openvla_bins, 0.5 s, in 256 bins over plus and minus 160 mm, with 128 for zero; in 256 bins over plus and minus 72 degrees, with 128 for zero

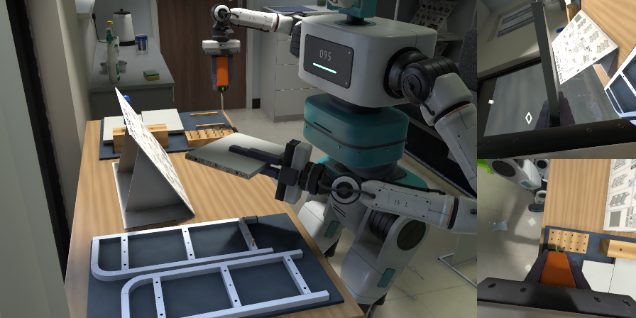R -60 -265 1645, 1 94 34, -97 9 -23, 42. L -9 -11 1011, -90 -28 33, -17 93 33, 12. Base. Camera 675, 0 -90 -43

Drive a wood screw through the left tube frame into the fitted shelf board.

140 124 130 136 127 129 64 117 145 133 73 101 127 0 128 128 128
